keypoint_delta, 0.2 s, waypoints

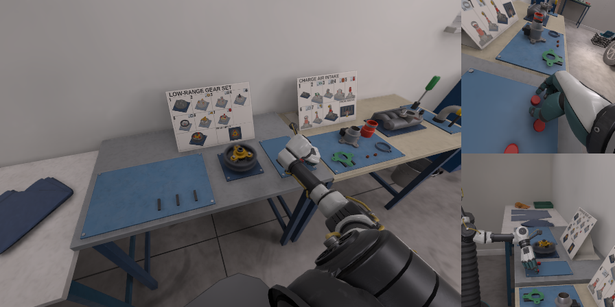R 341 625 616, -7 93 37, 98 0 18, 20, tips 15 23 124, 15 71 126, 6 44 74, -10 40 66, -21 39 60. Base. Head -33 43. Camera 640, 0 69 72, 100 0 0

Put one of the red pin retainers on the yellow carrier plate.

R500502500504499501495499499t500500500i500500500m500500500r500500500l500500500 B500500500
